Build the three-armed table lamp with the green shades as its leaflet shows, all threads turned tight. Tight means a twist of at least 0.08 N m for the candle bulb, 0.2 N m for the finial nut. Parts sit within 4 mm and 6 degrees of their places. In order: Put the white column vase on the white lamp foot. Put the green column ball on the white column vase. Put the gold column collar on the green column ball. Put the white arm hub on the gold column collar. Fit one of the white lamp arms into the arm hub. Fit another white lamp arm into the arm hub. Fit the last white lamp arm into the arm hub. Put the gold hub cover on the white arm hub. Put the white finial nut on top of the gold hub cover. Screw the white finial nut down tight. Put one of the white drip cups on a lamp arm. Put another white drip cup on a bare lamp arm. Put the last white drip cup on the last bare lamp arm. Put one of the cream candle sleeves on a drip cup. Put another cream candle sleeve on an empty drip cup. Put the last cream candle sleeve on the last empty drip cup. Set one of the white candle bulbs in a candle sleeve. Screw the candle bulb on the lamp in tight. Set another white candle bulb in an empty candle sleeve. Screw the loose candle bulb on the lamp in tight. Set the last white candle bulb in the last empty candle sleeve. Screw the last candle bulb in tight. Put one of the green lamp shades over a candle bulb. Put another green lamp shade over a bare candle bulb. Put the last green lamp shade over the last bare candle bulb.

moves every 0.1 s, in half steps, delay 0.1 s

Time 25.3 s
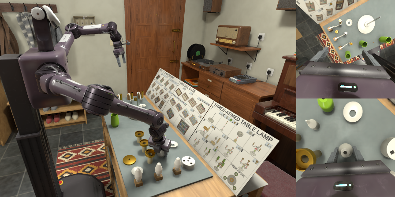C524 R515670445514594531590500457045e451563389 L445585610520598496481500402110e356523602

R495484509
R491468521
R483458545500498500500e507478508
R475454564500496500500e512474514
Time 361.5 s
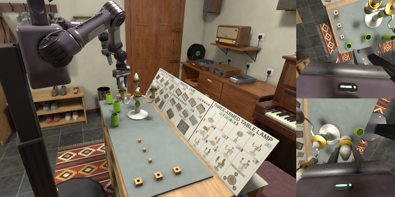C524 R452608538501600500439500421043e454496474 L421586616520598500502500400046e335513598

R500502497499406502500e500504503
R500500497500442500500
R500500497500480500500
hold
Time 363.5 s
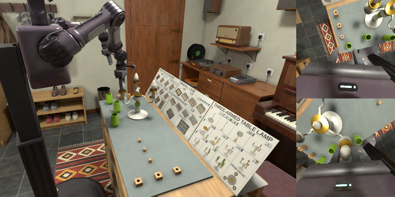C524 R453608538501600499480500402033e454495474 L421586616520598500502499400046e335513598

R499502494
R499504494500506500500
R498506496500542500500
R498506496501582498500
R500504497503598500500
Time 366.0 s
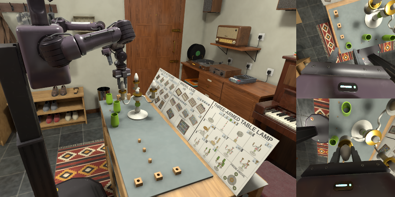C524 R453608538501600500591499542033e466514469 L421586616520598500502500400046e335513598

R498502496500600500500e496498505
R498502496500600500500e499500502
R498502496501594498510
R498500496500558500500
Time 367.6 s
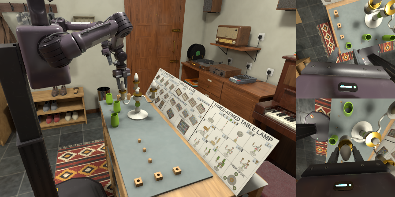C524 R453608537501600500564500577043e461504471 L421586616520598500502500400046e335513598

R500502497500400500500
R500500497499400502500
R498500496499400502500
R500500497500400500500
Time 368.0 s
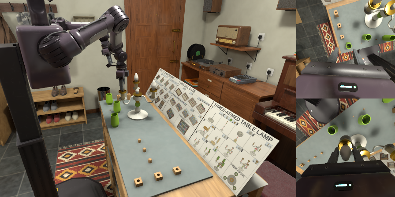C524 R453608537500600499492501600043e456498473 L421586616520598500502500400046e335513598

R500502497500400500500e483484509
R500502497500400500500e495496504
R498500496500400500500e502504501
R498502496500400500500e499502502
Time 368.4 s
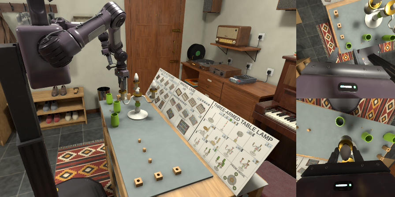C524 R453608537501600499425501566043e455497473 L420586616520598500502500400046e335513598

R500502497500400500500e498500503
R500500497500400500500e498500503
R500500497499398502500e498498503
R498502496499400502500e496500505
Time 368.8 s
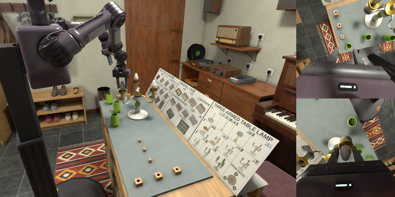C524 R453608537501600500400501495043e454496474 L421586616520598500502500400046e335513598

R500502497500400500500e499502502
R500502497500400500500e502504501
R500500497500400500500e498498503
R498500496500400500500e495498504
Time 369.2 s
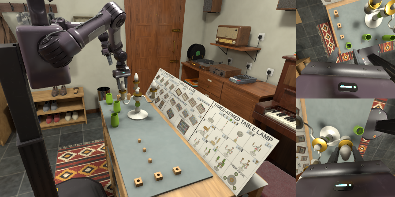C524 R453609538501600500431500427043e454496474 L421586616520598500502500400046e335513598

R498500496499406502500e496502505
R500502497499442502500
R501502496500480500500
hold
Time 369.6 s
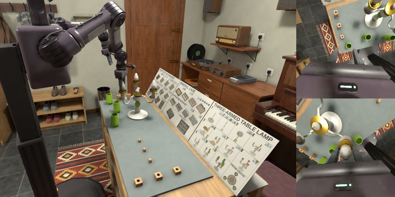C524 R453609538500600499480500402043e454496474 L421586616520598500502500400046e335513598

R498500496500500500460
R498500496500500500460
R500502497500502500460
R500502497
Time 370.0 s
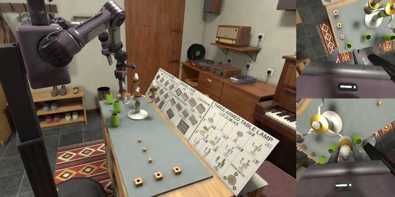C524 R453608537501600499480500402034e454496474 L421586616520598500502500400046e335513598

R498502496500500500466
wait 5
R500504497
R500506497500506500500
R500506497501542498500
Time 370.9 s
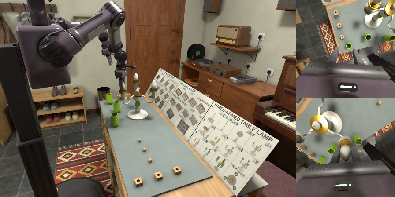C524 R453608537501600499479499402033e454496474 L420586616520598500502500400046e335513598

R500506497501582498500
R500506497502598501500
R500504497503602500500
R500504497501602498500
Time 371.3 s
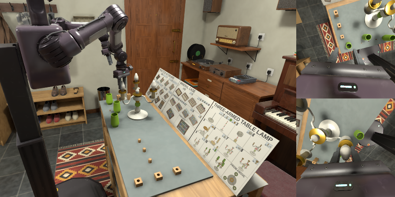C524 R452609537501600499428500431033e459502472 L421586616520598500502500400046e335513598

R500504497501602498500
R500504497501602498500
R500504497501602498500
R501504496502602497500
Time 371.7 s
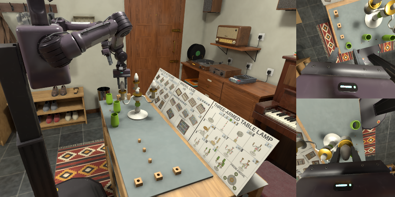C524 R452609538500600499400500501033e463509470 L421586616520598500502500400046e335513598

R501504496502602497500
R501504496501602498500
R501504496500602497500e502516504
R501504496500600497500e494502511
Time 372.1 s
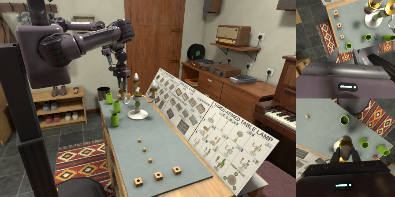C524 R452609538500600500429500571033e466514469 L421586616520598500502500400046e335513598

R501504496500600497500e495502509
R501504496498602499500e495498506
R501504496498600499500e495498506
R501504496498600499500e495498506
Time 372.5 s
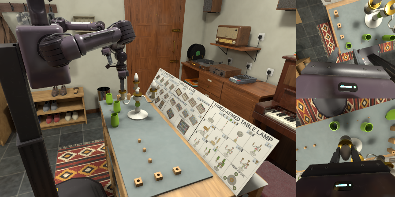C524 R452609538500600500499500600033e466514469 L420586616520598500502500400046e335513598

R501504496498600499500e497504508
R501504496498600499500e495502509
R500502497500602500500e494494508
R498502496500602500500e495496506
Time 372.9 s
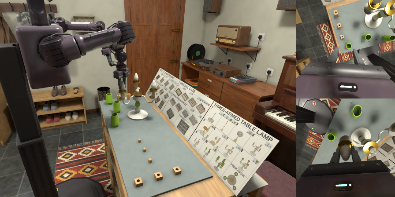C524 R453609538501600500569499573033e466514469 L421586616521598500502500400046e335513598

R498502496500600500500e495498506
R498502496500600500500e498500503
R498502496500600500500e498498503
R498502496500600500500e498504506
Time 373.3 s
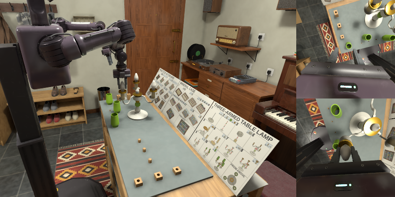C524 R453609538501600500600499504033e466514469 L421586616520598500502500400046e335513598

R498502496500594500510
R501502496500558500500
R501502496500520500500
hold
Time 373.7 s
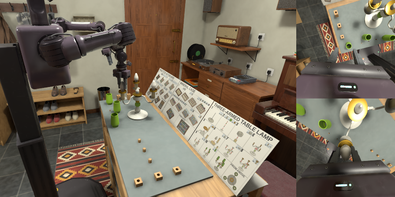C524 R453609537500600499587499451041e466517469 L421586616520598500502500400046e335513598

R497500498500492500500
R497500498500456500500e491484508
R500500497500418500500
R500502497500402500500e487470507
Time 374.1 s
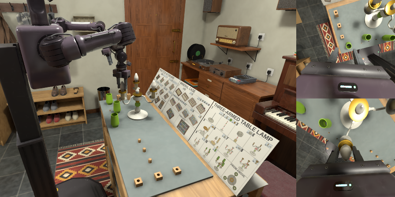C524 R453609538501600499596499472043e465514469 L421586616520598500502500400046e335513598

R500502497500400500500
R501500496500400500500
R498500496500400500500e484470508
R498500496500400500500
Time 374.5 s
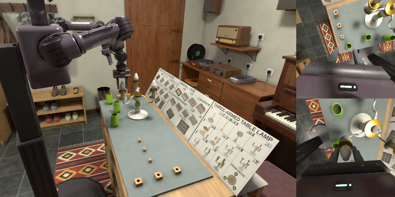C524 R453609537501600500588500547043e462508470 L421586616520598500502500400046e335513598

R500500497500400500500
R500502497500400500500e479470511
R498502496499400502500
R498500496499400502500
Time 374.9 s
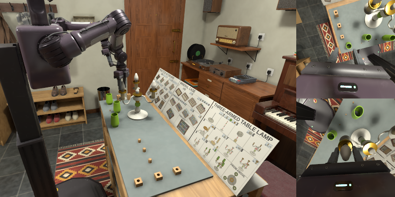C524 R453609537501600500531500595043e458501472 L421586616520598500502500400046e335513598

R500500497500400500500
R500500497500400500500
R500502497500400500500e484486508
R500502497500400500500e495496504
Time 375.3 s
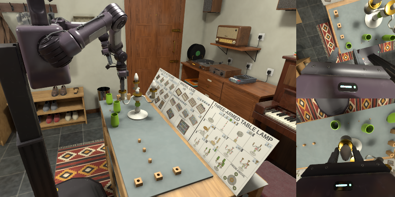C524 R453609537501600499456501590043e454497474 L421586616520598500502500400046e335513598

R498502496500400500500e502502501
R500500497500400500500e499502502
R500502497499400502500e498502503
R500502497499400502500e500504503
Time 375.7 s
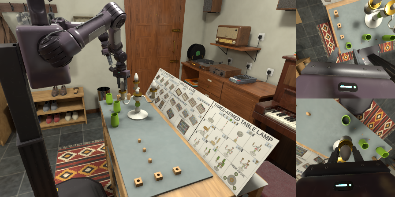C524 R453609537501600499406501534043e454497474 L421586616520598500502500400046e335513598

R498500496500400500500e498498503
R498500496500400500500e496496502
R500502497500400500500e499502502
R500502497500398500500e500504503
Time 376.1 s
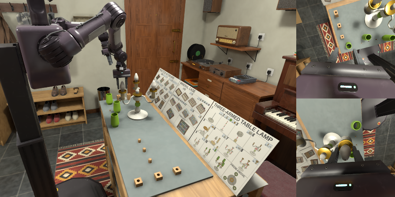C524 R452609537501600500409501459043e454497474 L421586616520598500502500400046e335513598

R500500497499398502500e499500502
R500500497499400502500e498500503
R500502497500408500500e495498504
R498502496500442500500
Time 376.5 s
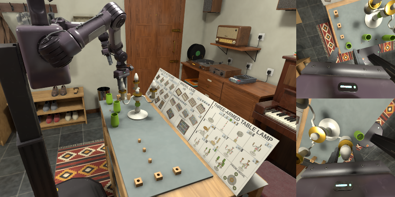C524 R453609538501600500463500407043e454496474 L421586616520598500502500400046e335513598

hold
hold
R500500497500500500460
R501502496500500500460
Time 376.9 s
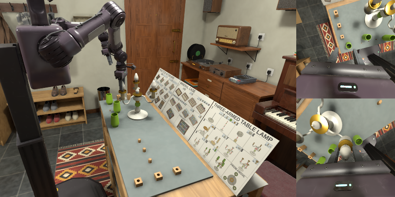C524 R452609538501600500480500402043e454496474 L421586616520598500502500400046e335513598

R501502496500500500460
hold
hold
R497500498500502500466
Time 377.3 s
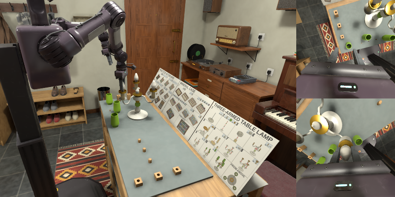C524 R453609537501600499480499402033e454496474 L421586616520598500502500400046e335513598

hold
hold
R498500496
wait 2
R498502496
R498504496500506500500
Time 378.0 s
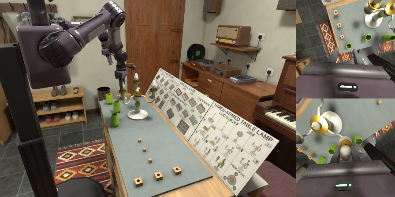C524 R453609537501600499479499402033e454496474 L421586616520598500502500400046e335513598

R498504496501544498500
R498504496503586500500
R500502497502604501500
R500502497503606500500
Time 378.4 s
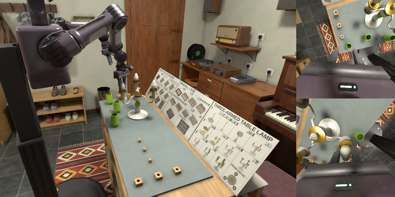C524 R453609537500600499432499427033e458501473 L421586616520598500502500400046e335513598

R500502497501606498500
R500502497501608498500
R500502497502608497500
R500502497502600497500
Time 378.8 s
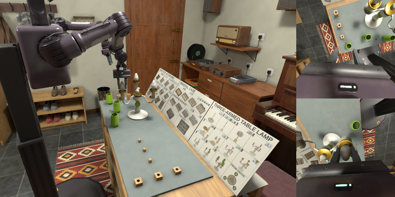C524 R452609537500600499400500500033e463508471 L421586616520598500502500400046e335513598

R501502496502576497500
R501502496501550498500
R501502496500538497500
R500502497500534497500
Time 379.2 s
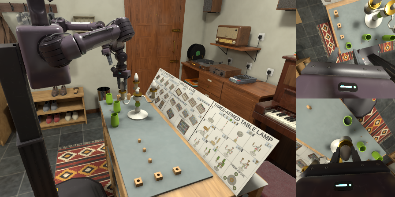C524 R452609537500600500410500544032e465512469 L420586616520598500502500400046e335513598

R501502496500534497500
R501502496500540497500
R501502496500566497500
R501502496500592497500e498506506
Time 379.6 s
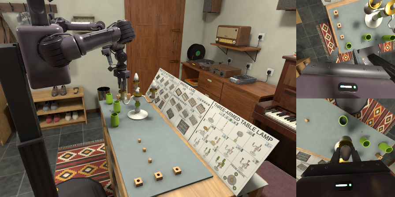C524 R452609537500600500432500574033e466515469 L420586616520598500502500400046e335513598

R501502496500602497500e495496506
R500502497500606497500e493492509
R500502497500606497500e494496508
R500502497498600499500e494496508
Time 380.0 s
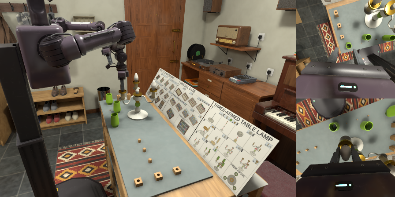C524 R452609538501600500506500600033e466515469 L421586616520598500502500400046e335513598

R501502496500572500500
R501502496500542500500
R500502497498530499500
R498502496498528499500e495498506
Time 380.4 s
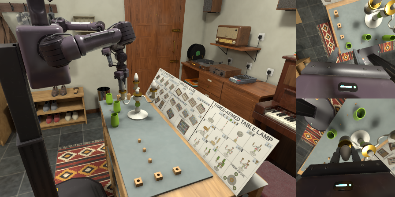C524 R453609538501600500545500589032e466516469 L421586616520598500502500400046e335513598

R498502496500526500500e494488505
R498500496500526500500
R498500496498520499500e494492508
R498500496500512500500
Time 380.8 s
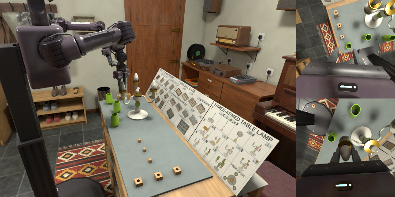C524 R453609538501600500561500579032e466514469 L421586616520598500502500400046e335513598

R498500496500510500500
R499500494500510500500
R499500494500508500500
R498500496500508500500
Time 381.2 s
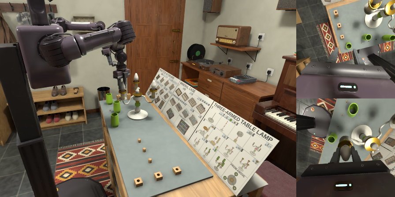C524 R453609538501600500566500575032e466515469 L421586616520598500502500400046e335513598

R498500496498510499500
R498500496498510499500
R499500494500510500500
R499500494500510500500
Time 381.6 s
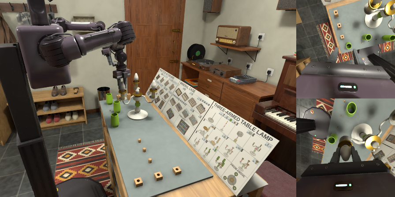C524 R453609538501600500571500570032e466515469 L421586616520598500502500400046e335513598

R499500494500510500500
R498500496500510500500
R498500496500510500500
R498500496500510500500
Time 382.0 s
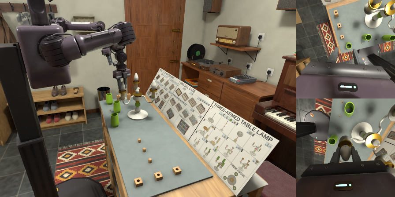C524 R453609538501600500576500565032e466516469 L421586616520598500502500400046e334513598

R499500494500510500500
R499500494500510500500e494494508
R498500496500496500500e496498505
hold
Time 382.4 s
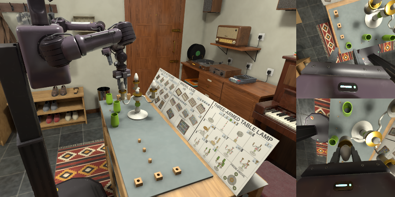C524 R453610538501600500578500562032e466516469 L421586616520598500502500400046e334513598

hold
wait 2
R498500496500502500500
R498500496500508500500e494492508
R498500496500514500513e492484507
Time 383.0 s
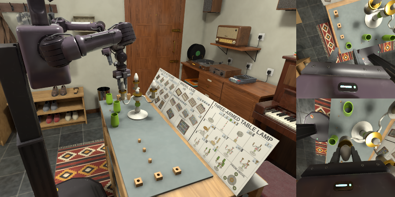C524 R453610538501600500578500562032e466515469 L421586616520598500502500400046e335513598

R498500496500512500500
hold
hold
hold
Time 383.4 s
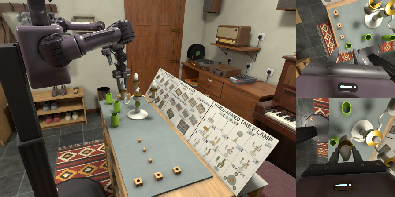C524 R452609537501600500582500558045e466514469 L420586616520598500502500400046e334513598

hold
hold
hold
hold
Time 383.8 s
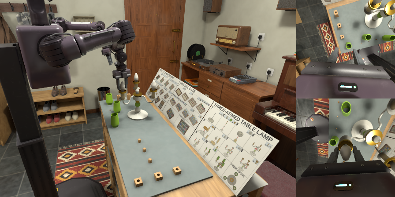C524 R453609537501600500582500557045e466514469 L421586616520598500502500400046e335513598

R500482497
R498458496e494470495
R498442496e487448495
R498432496500500500530e483442492
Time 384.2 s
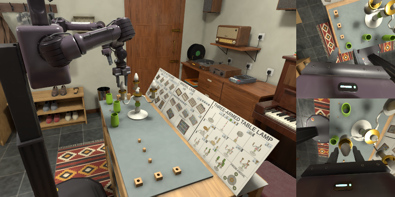C524 R453601537501600500582500557045e464508468 L421586616520598500502500400046e335513598

R496428492502500501500e484444485
R494434482503500502500e489444471
R487472455508500506500e513468444
R480516428511500509500
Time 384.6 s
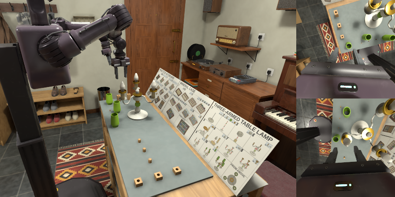C524 R451589533499600503582499557067e464498460 L420586617521598500502499400046e335513598

R478554427513500510500e549542424
R480576441514500511500
R482590455513500510500
R481594465514500508500
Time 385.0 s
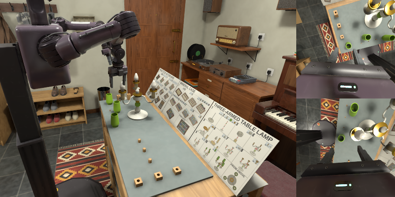C524 R447604520491599513582500557075e474509445 L421586616520598500502500400046e335513598

R480596474514500508500
R483598479514502508500e515562474
R487600485515502509500e511562476
R489600491514500511500e508564483
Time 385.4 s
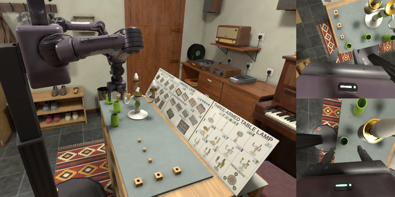C524 R443626516485596524583499556075e478523439 L420586616521598500502499400046e334513598

R491592495509500507500
R493580499508500503500
R493562502
R496542502
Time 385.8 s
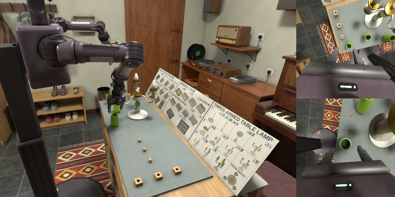C524 R441643516481594528582500557075e478536439 L421586616520598500502500400046e335513598

R497522500
R500508497
hold
hold
